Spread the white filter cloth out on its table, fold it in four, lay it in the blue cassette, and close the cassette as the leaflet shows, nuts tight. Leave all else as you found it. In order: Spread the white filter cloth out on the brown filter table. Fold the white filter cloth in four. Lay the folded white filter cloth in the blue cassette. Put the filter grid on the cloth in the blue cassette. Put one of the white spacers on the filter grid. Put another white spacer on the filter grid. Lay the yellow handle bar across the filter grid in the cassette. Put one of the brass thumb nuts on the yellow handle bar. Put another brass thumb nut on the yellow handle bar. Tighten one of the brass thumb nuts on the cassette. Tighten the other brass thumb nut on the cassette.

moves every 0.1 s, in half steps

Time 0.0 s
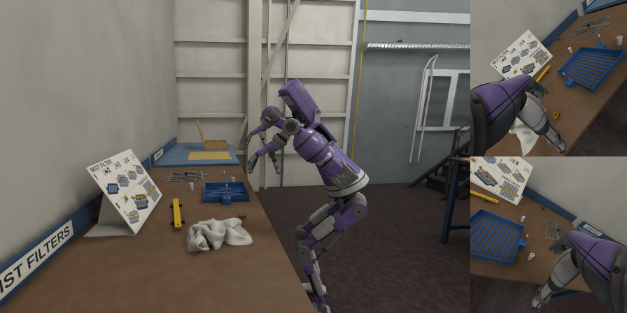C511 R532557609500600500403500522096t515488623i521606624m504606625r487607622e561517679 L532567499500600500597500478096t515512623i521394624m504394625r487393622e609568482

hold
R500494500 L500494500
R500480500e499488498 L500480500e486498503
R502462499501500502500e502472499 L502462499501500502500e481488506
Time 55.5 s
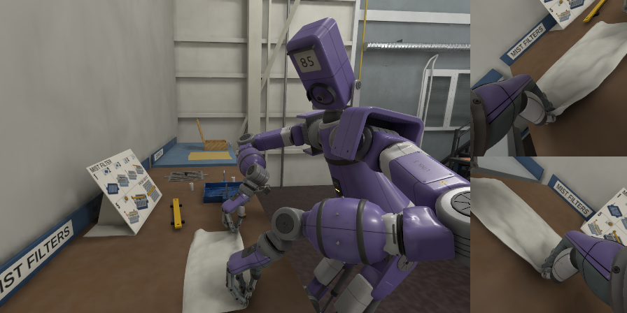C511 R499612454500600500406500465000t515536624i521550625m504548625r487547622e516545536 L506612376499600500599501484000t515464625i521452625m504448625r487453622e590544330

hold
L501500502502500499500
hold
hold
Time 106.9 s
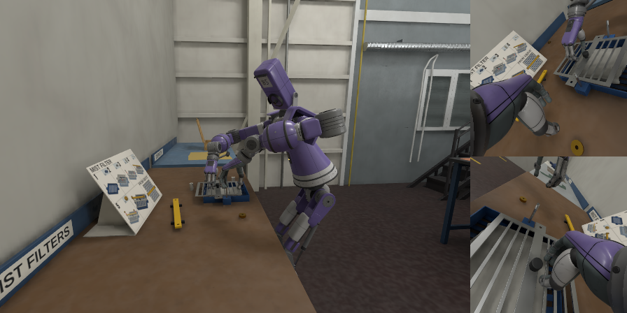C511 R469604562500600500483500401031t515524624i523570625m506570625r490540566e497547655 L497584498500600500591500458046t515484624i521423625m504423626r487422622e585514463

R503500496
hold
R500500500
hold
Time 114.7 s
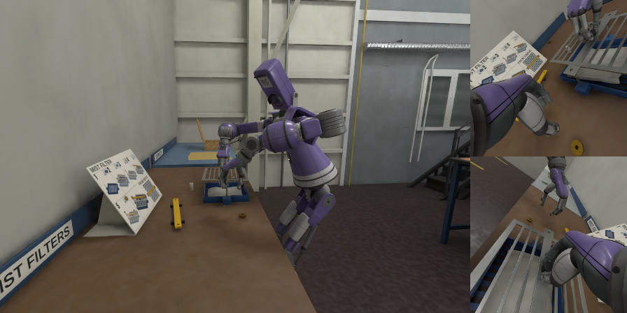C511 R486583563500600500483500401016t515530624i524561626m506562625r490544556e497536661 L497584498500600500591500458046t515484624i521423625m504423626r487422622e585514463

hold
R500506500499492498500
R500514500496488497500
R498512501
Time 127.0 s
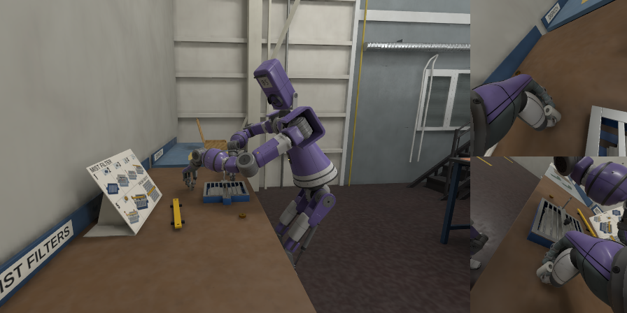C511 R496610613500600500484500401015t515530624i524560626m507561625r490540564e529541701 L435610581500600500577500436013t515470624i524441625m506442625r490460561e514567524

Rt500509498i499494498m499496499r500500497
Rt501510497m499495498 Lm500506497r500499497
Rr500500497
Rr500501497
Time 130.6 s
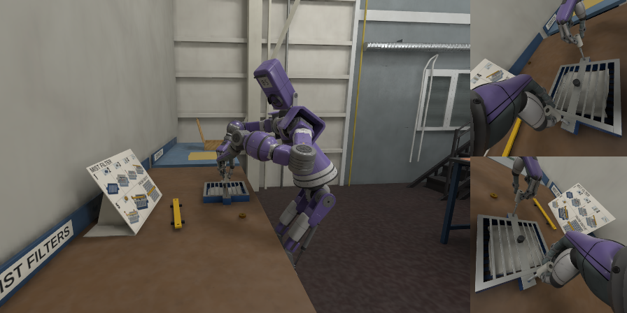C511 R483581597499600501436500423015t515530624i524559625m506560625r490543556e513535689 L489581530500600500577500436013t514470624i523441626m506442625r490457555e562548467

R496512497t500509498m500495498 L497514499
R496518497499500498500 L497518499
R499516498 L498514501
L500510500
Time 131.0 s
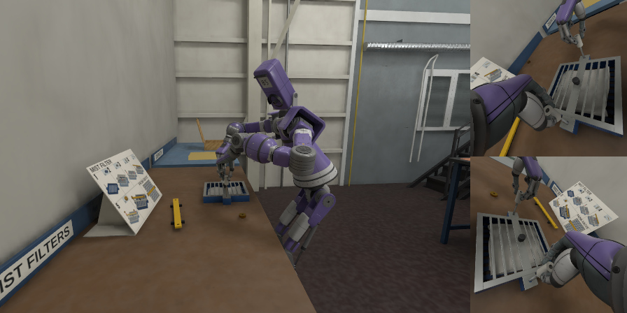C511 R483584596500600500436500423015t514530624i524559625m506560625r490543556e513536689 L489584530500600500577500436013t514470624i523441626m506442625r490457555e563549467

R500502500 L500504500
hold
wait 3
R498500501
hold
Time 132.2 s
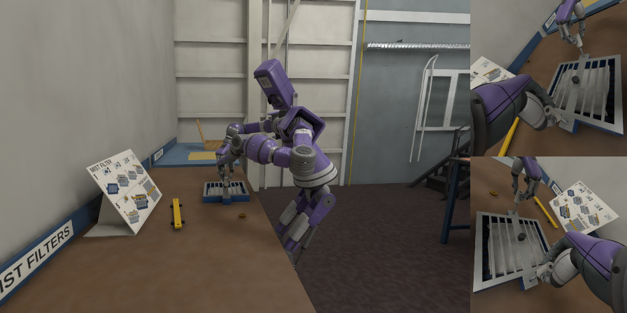C511 R482586597500600500436500423015t514530624i524559625m506560625r490543556e514538689 L489586530500600500577500436013t515470624i523441626m506442625r490457555e563549467

R500520500 L500520500
R502512499 L500514500
hold
R500502500 L500500500
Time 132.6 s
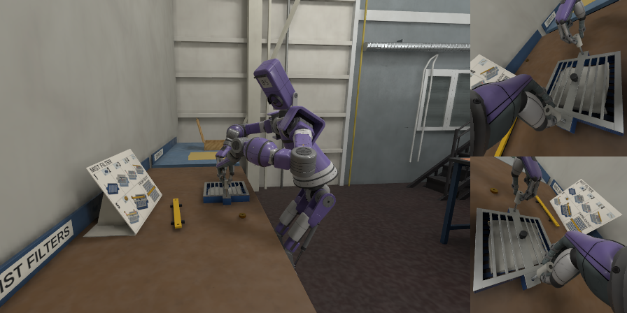C511 R482589596500600500436500423015t514530624i524559625m506560625r490543556e514539689 L489589530500600500577500436013t515470624i523441626m506442625r490457555e563550467

hold
R500502500 L500500500
R500510500 L500510500
R500524500 L500524500
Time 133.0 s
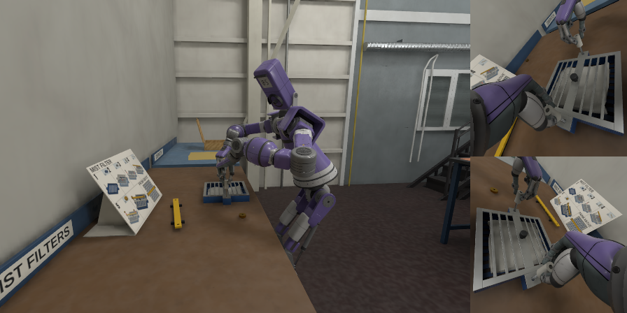C511 R482589596500600500436500423015t514530624i524559625m506560625r490543556e514539689 L489589530500600500577500436013t515470624i523441626m506442625r490457555e564550467

R500540500e502512499 L500542500
R500548500 L500550500
R500544500 L500544500t501485496
R500530500 L500530500
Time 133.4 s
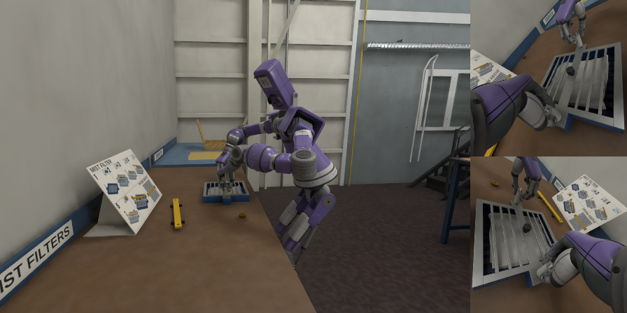C511 R482598596500600500436500423015t514530624i524559625m506560624r490543556e514543688 L489599530500600500577500436013t515470624i523441626m506442625r490457555e565553468

R500516500 L500516500
R500506500
hold
hold
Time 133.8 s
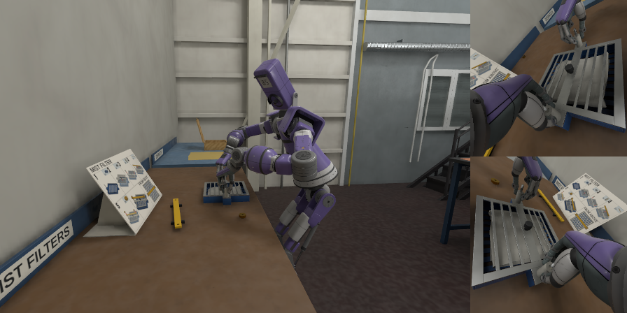C511 R482600596500600500436500423015t514530624i524559625m506560624r490543556e515544688 L489600530500600500577500436013t515470624i523441626m506442625r490457555e565554468

Rt500507499i499496499m500497499 Lt501488497i499506498m500505498
Rt500502500i500499500m500499500 Lt500496499i500502499m500502499
Rt500499500i500501500m500501500 Lt500501500i500499500m500499500
Ri500502500m500501500 Lt500501500i500499500m500499500
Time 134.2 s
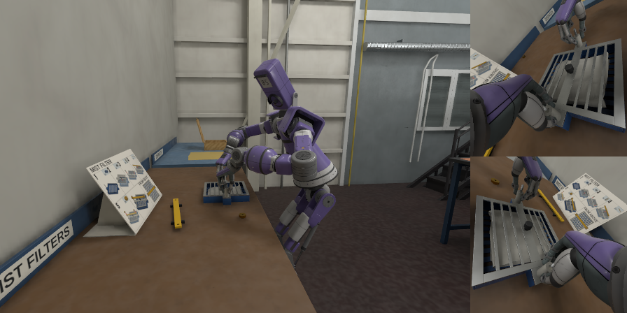C511 R482600596500600500436500423017t514528625i524560625m506561625r490543556e515544688 L489600530500600500577500436016t515472624i524440626m506441625r490457555e565554468

Rt500498500i500502500m500502500 Lt500502500i500498500m500498500
Rt500498500i500503500m500503500 Lt500502500i500498500m500498500
Rt500495500i500507500m500507500r500499502 Lt500505500i500493500m500492500r500501502
Rt501490500i500513500m500512500r500499505 Lt500510500i500488500m500487500r500501505
Rt501490500i500514500m500513501r500499505 Lt501511500i500486500m500485500r500502508
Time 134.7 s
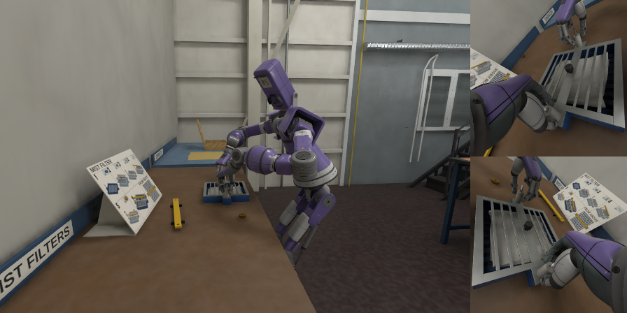C511 R482600596500600500436500423031t514523625i524568626m506568625r490542558e515544688 L489601530500600500577500436030t514477625i524432626m506432625r490458557e565554468

Rr500499506 Lt501507500r500502506
Ri500504500r500499505 Lt500502500r500501505
Rt500499500r500499504 Lm500499500
Lr500500502
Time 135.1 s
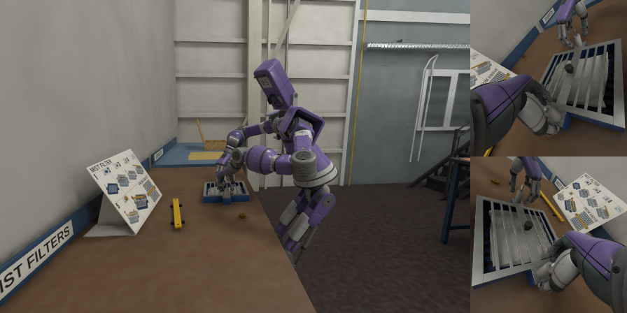C511 R482600596500600500436500423046t515516625i524577626m506577626r490540565e515544688 L489601530500600500577500436046t515484625i524423626m506423625r490460565e565554468

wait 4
R500498500
L500496500
R500492500 L500484500
R500486500 L500468500
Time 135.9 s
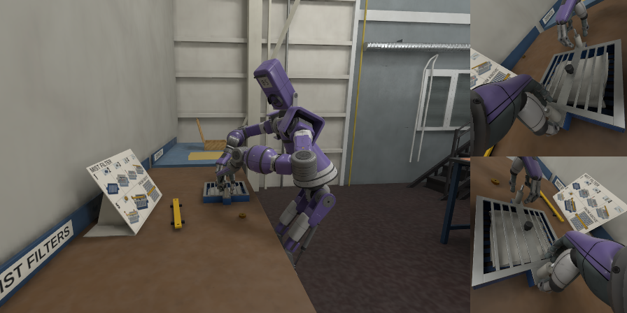C511 R482600596500600500436500423046t515516625i524577626m506577626r490540566e515544688 L489599530500600500577500436046t515484625i524423626m506423625r490460566e565553468

R498474501 L500446500
R500466500 L496432497500498500500
R500460500 L479448486500488500500
R500460500 L456472474500478500500
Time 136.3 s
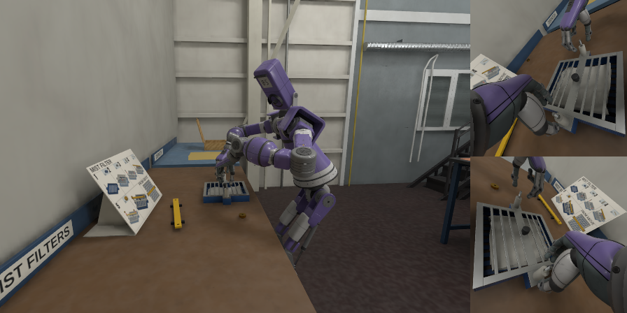C511 R483594596500600500436500423046t515516625i524577626m506577626r490540566e514541689 L487588529500600500579500439046t515483625i524423626m506423625r490460566e563550467

R498460501 L437496464500470500500
R499464503 L429508459500464500500
R501472518500504500500 L426516456500462500500
R503482535500510500500 L423514456499460503500
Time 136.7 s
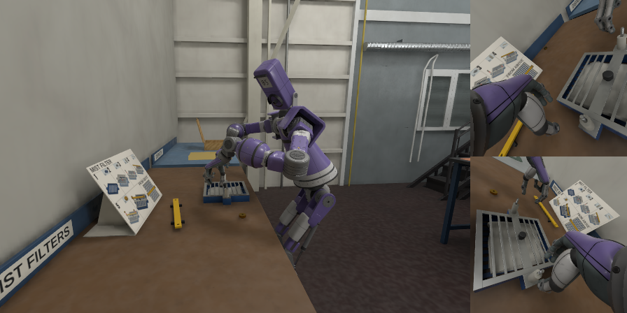C511 R482586598500600500435500424046t515516625i524577626m506577626r490540566e515537690 L474589521500600500591500459046t515483625i524423626m506423625r490460566e557554471

R504490548500512500500e534484534 L426516456498462501500
R504494553500512500500e539482538 L427514458498462501500
R502498554500512500500 L426516456498462501500
R504500553499512498500 L425516455499462503500
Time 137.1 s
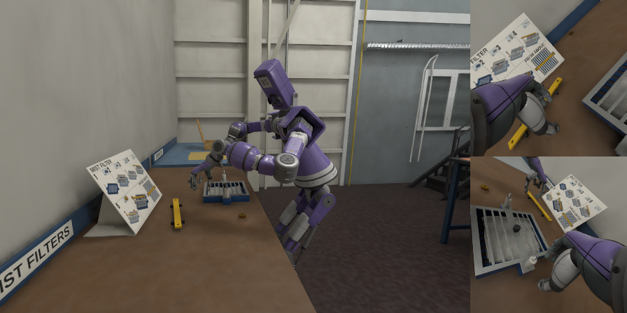C511 R483585608500600500429500430046t515516625i524577626m506577626r490540566e522535698 L458592512501600500599499485046t515483625i524423626m506423625r490460566e548559476

R504496553499512498500 L426512456499462503500
R506498552499512498500 L427514458498462501500
R504498553500512500500 L430516461498462501500
R504498553500512500500 L437518464498464501500
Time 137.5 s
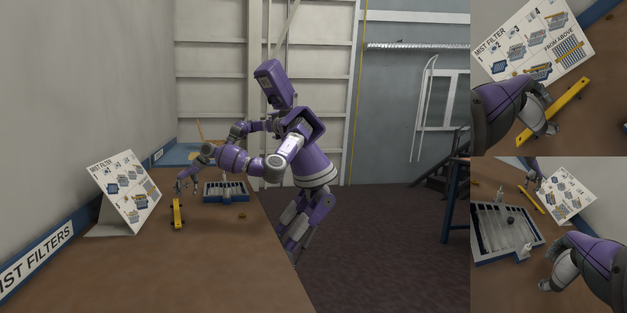C511 R484584619500600499423500436046t515516625i524577626m506577626r490540566e532533704 L444594504500600500599499511046t515483625i524423626m506423625r490460566e538561483

R504496553502512499500 L445528466498470501500
R505498550502512499500 L451534470499476503500
R503500530 L470526482
L489512492498496501500
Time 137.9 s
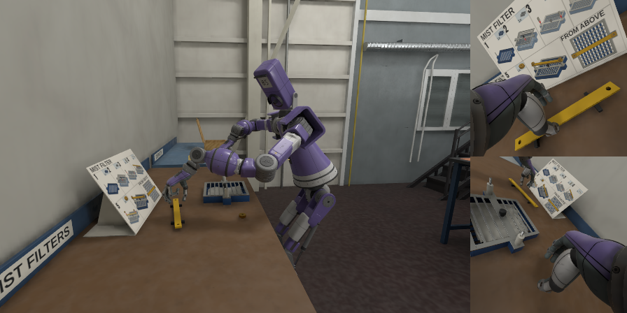C511 R485584628500600500419500442046t515516625i524577626m506577626r490540566e541531708 L434600498500600501596500528046t515483625i524423626m506423625r490460566e531562490

hold
R498500501
L500500500
hold
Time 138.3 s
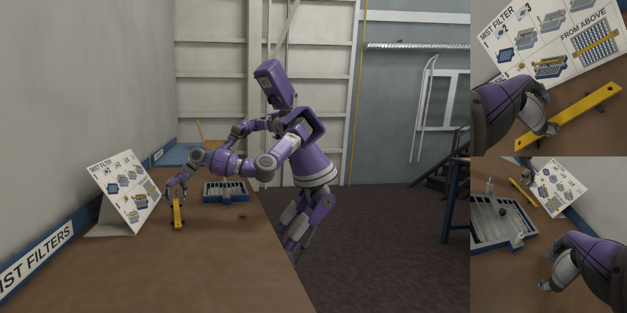C511 R485584628500600500419501442046t515516625i524577626m506577626r490540566e541531708 L434600498500600500596500528046t515483625i524423626m506423625r490460566e531562490

L500504500
L498520501
L496536502e502506504
L496544502e503508505
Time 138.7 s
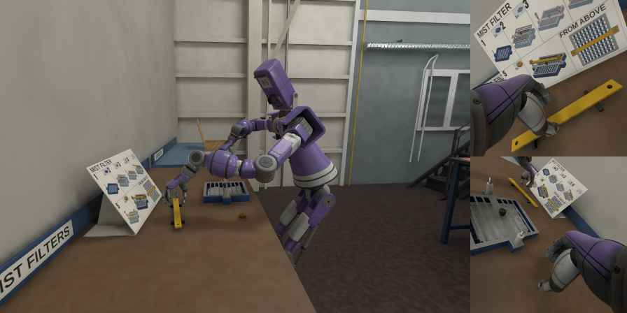C511 R485584628500600500419500442046t515516625i524577626m506577626r490540566e541531708 L434603498500600500596500528046t515483625i524423626m506423625r490460566e531563491

L498540501
L501538502
L500532500
L500522500
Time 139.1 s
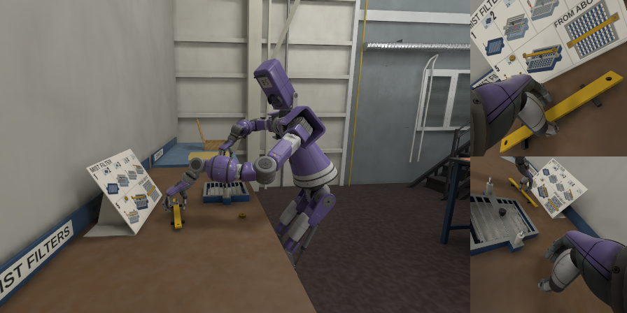C511 R485584628500600500419500442046t515516625i524577626m506577626r490540566e541531708 L433611498500600500596500528046t515483625i524423626m506423625r490460566e531565492

L500510500
hold
hold
Lt500497500i500503500m500503500
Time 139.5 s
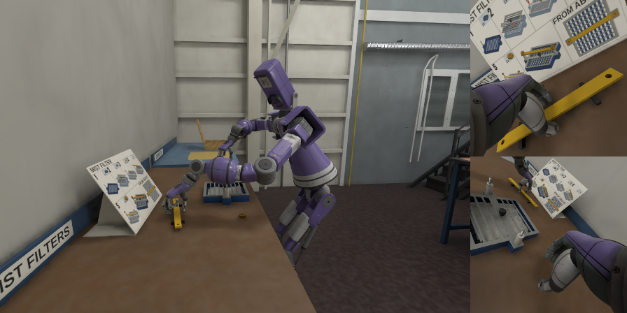C511 R485584628500600500419500442046t515516625i524577626m506577626r490540566e541531708 L433613498500600500596500528045t515483625i524423626m506423625r490460566e531566492

Lt500491500i500509500m500508500
Lt500488500i500513500m500512500
Lt500492500i500508500m500508500
Lt501489497i499506498m500506498r500500499
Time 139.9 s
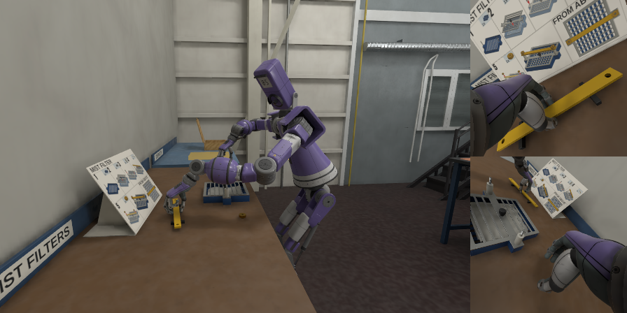C511 R485584628500600500419500442046t515516625i524577626m506577626r490540566e541531708 L433613498500600500596500528024t515473625i524434626m506434625r490460566e531566492

Lt503474491i498513496m500512495r500500497
Lt505460481i497521492m499519491
Lt505460480i497523492m499520491r500500497
Lt505460479i497523491m499520490r500500497
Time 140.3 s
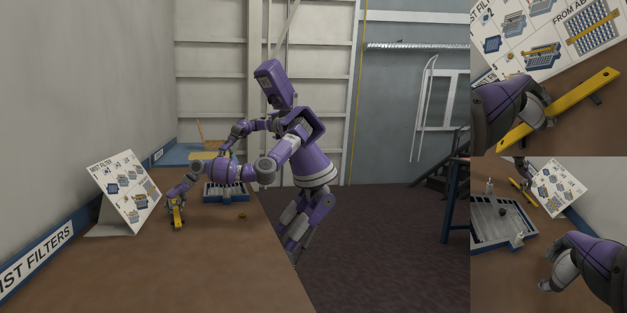C511 R485584628500600500419500442046t515516625i524577626m506577626r490540566e541531708 L433613498500600500596500528019t515469624i523435625m506435624r490460562e531566492

Lt505460480m499520491
L500498500t504463482i498522492m499519492r500499497
Lt504466485i499520493m499517493r500499497
Lt503470487i499517494m499515493
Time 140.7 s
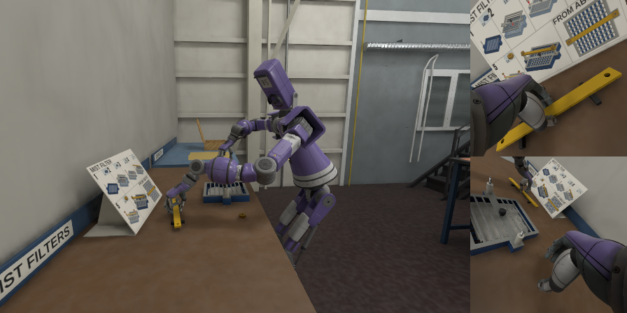C511 R485584628500600500419500442046t515516625i524577626m506577626r490540566e541531708 L433613498500600500596500528019t515470624i524435625m507435625r490459558e531565492

Lt502474490i499514495m499513495r500499498
Lt502478492i498512496m499511496r500499498
L500500500t501480493m500510496
Lt501481494i498511497r500499499
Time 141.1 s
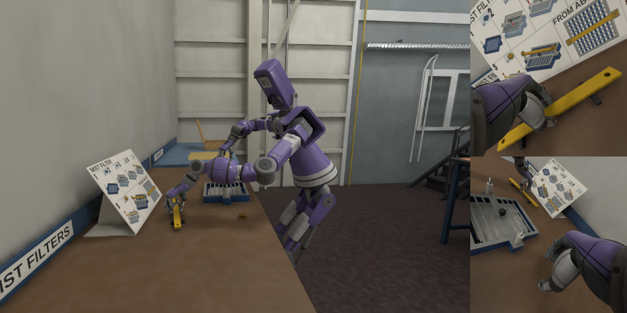C511 R485584628500600500419500442046t515516625i524577626m506577626r490540566e541531708 L433613498500600500596500528020t515470624i523435625m506435625r490458556e531565492

hold
Lt502476492i499513496m499512495
Lt503474491
Lt503472490i498515496m499514495
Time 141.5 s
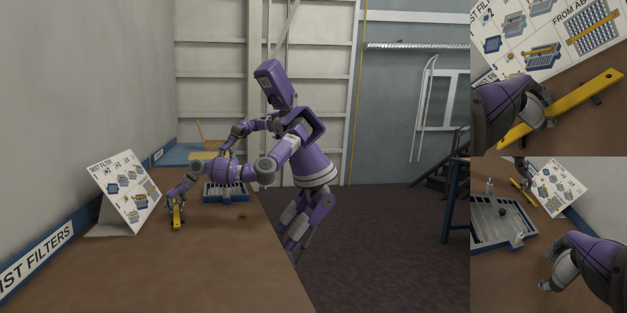C511 R485584628500600500419500442046t515516625i524577626m506577626r490540566e541531708 L433613498500600500596500528020t514471624i524436625m506435625r490457556e531565492

L500496500
L501478502i498515495
L506458506t503475491i499514495m500513495
L523446529500504500500t502478493i499512496m500511496
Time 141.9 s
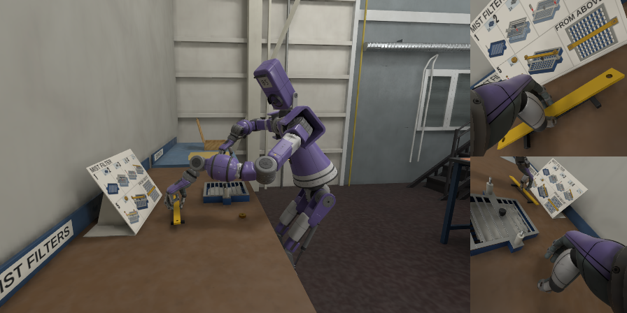C511 R485584628500600500419501442046t515516625i524577626m506577626r490540566e541531708 L434608499500600500596500528020t514471624i524436626m506435625r490457556e531564491

L544448556500506500500t502480494i498510497m500510496
L559456575500506500500t502481494i498509497m499509496
L566464582500506500500t502483495i499508498m499508497
L566472582502506499500
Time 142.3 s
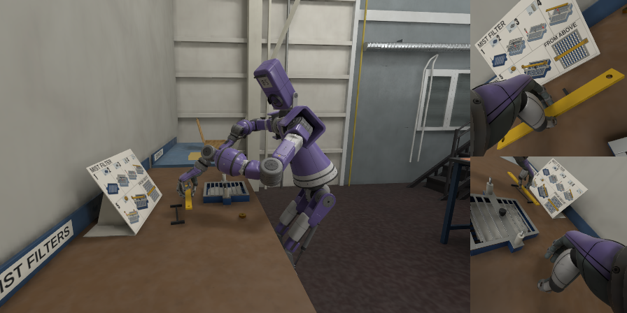C511 R485584628500600500419500442046t515516625i524577626m506577626r490540566e541531708 L445599512499600499597501524020t514471624i524436626m506435625r490457556e537565487

L565476581501506497500i499509497
L566476582501508497500t502482495e508504498
L567474584499508498500t502483495
L566474582500506500500
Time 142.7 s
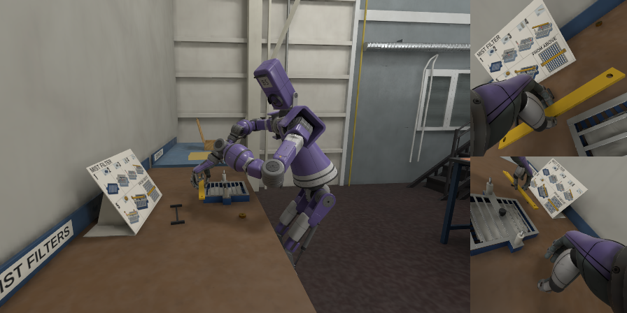C511 R485584628500600500419500442046t515516625i524577626m506577626r490540566e541530708 L459593531499600499598501519021t514472624i524436625m506435625r490457556e539567487

L567474584502506499500t503481494m500509496
L567474584501508497500t503480494
L566474582501508497500i498510497
L565474585501506497500t502479493m499509496
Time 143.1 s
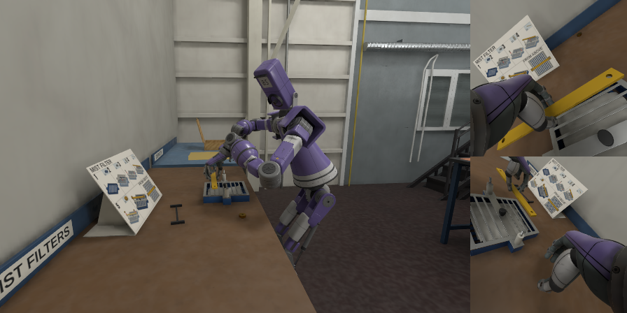C511 R485584628500600500419501442046t515516625i524577626m506577626r490540566e541530708 L473588547499600500599501514020t515472624i524436625m507436625r490457556e536570492

L564476583499506498500
L562486580500506500500t502478493m499510496
L555498570500506500500i499511496e477514542
L536504544501504497500t503477492
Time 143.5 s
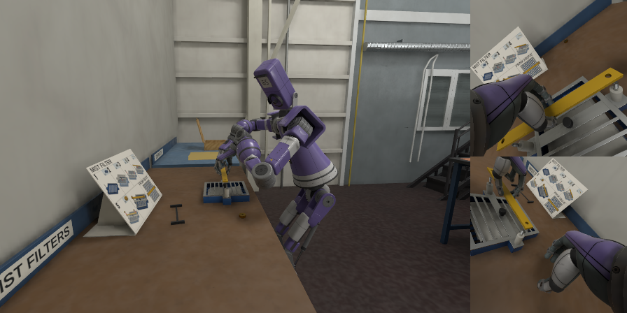C511 R485584629500600500419500442046t515516625i524577626m506577626r490540566e541530708 L485586562499600500600501510020t515471624i524436625m506436625r490457556e531574501

hold
Lt503476492i498512497m500511496
Lt503475491i498512496
L500500500i498513496m499512495
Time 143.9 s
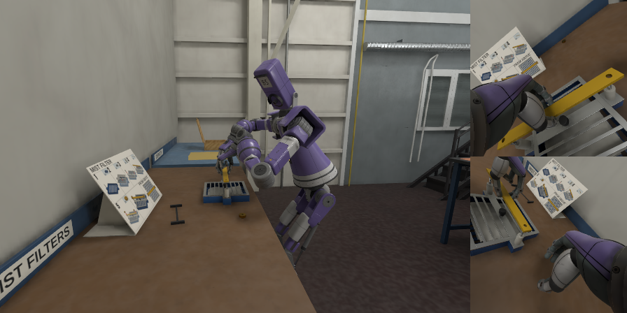C511 R485584628500600500419500442046t515516625i524577626m506577626r490540566e541530708 L486586563500600500600500510020t515471624i524436625m507435625r490457556e530574502

L501508502498498505500t503476492i498512496m499511495
L501516502496498509500t503477492
L503514501
Lt502478493i498511497m499510496
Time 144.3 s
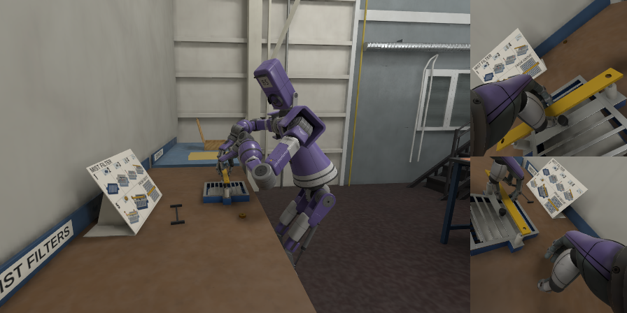C511 R485584628500600500419500442046t515516625i524577626m506577626r490540566e541530708 L486588563496600498599504510020t515471624i524436625m506436625r490457556e532575502

L500500500
hold
hold
L500500500503500501500
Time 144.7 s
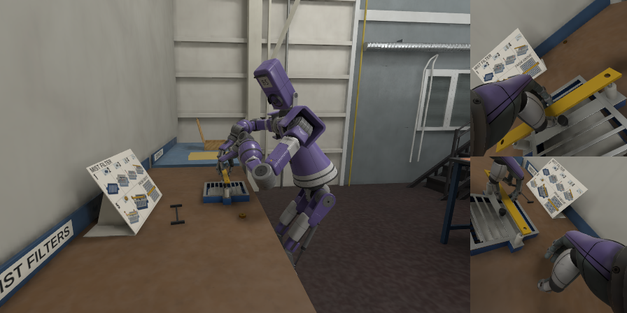C511 R485584628500600500419500442046t515516625i524577626m506577626r490540566e541530708 L486588563496600498599504510020t515471624i524436626m506436625r490457556e532575502

L499500498504502500500
Lt502479493m500509496
hold
hold
L501500502502500499500
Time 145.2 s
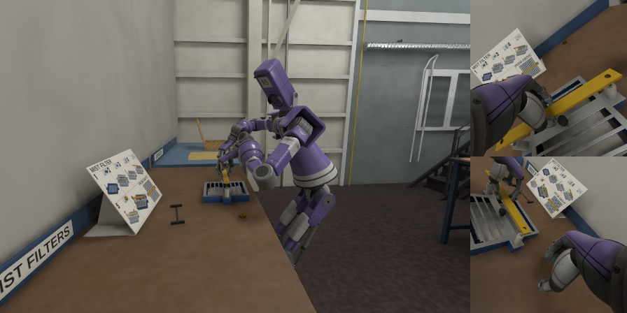C511 R485584628500600500419500442046t515516625i524577626m506577626r490540566e541530708 L486588563496600500599504510020t515471624i524436626m506436625r490457556e533575501

L503498501504500498500
hold
hold
hold
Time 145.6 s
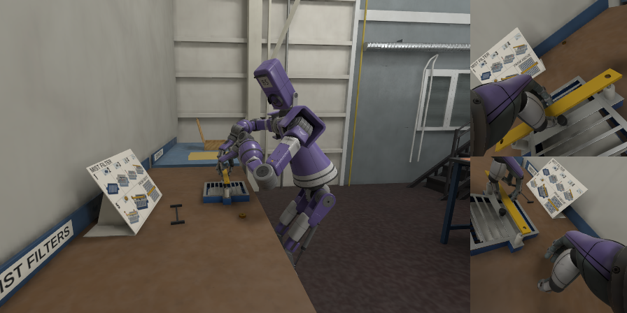C511 R485584628500600500419500442046t515516625i524577626m506577626r490540566e541530708 L486588563497600502599503510020t515471624i524436626m506436625r490457556e533575501

L500504500
L498508501
L500510500
L500508500
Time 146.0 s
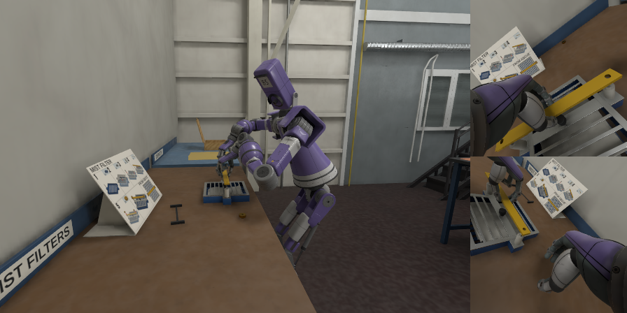C511 R485584628500600500419500442046t515516625i524577626m506577626r490540566e541530708 L486590563497600502599503510020t515471624i524436626m506436625r490457556e534576500

L500506500
hold
hold
hold
L502510499500502500500
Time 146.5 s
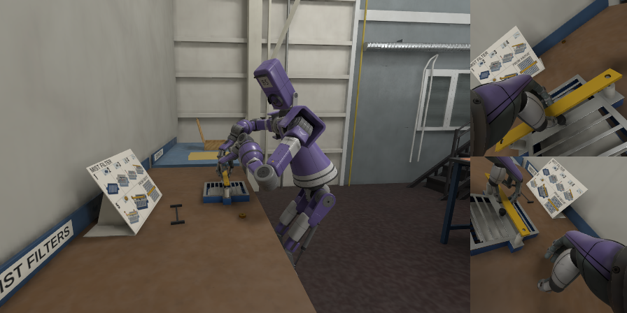C511 R485584628500600500419500442046t515516625i524577626m506577626r490540566e541530708 L486590563497600502599503510020t515471624i524436626m506436625r490457556e534576500

L502520499501502502500
L502526499
L501524497500500504500
hold
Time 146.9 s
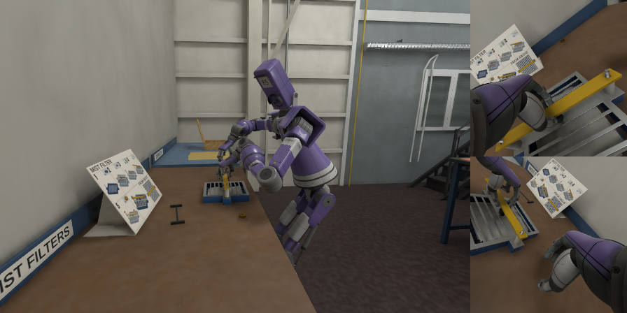C511 R485584628500600500419500442046t515516625i524577626m506577626r490540566e541530708 L486595563495600502599505509020t515471624i524436626m506436625r490457556e537577499

L500506500
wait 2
Lt501483495i499509497m500507497
Lt500494499i500503499m500502499
Lt500501500i500499500m500499500
Lt500501500i500499500m500499500
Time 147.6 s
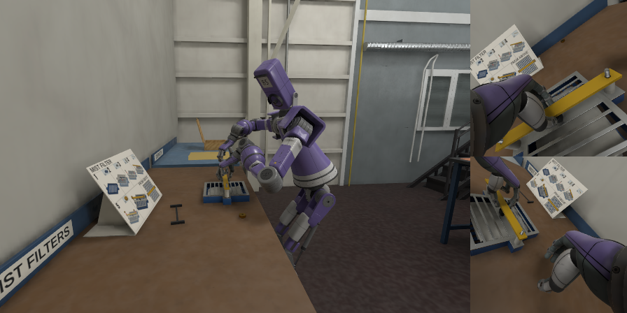C511 R485584628500600500419500442046t515516625i524577626m506577626r490540566e541530708 L486596563495600502599505509023t515472625i524435626m506434625r490457556e538578498

Lt500502500i500498500m500498500
Lt500502500i500498500m500498500
Lt500505500i500494500m500495500r500501502
Lt500510500i500489500m500490500r500501505
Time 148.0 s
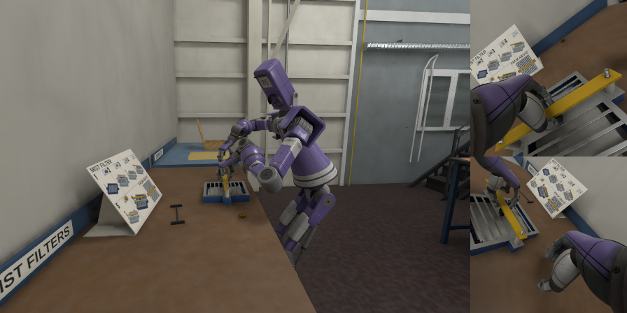C511 R485584628500600500419500442046t515516625i524577626m506577626r490540566e541530708 L486596563495600502599505509027t515474624i524432626m506432625r490457556e538578498

Li500491500r500503506
Lr500502506
Lr500501505
hold
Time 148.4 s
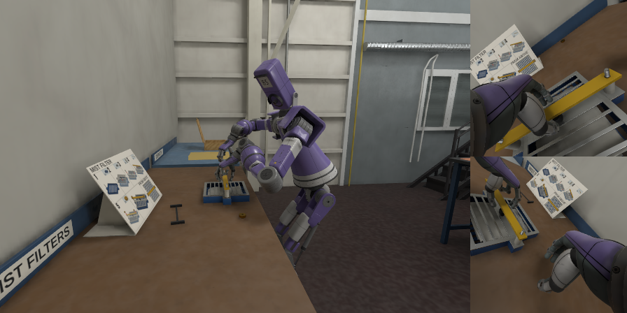C511 R485584628500600500419500442046t515516625i524577626m506577626r490540566e541530708 L486596563495600502599505509046t515484624i524422626m506423625r490460564e538578498

Lr500500502
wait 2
L500498500
L500494500
L500476500
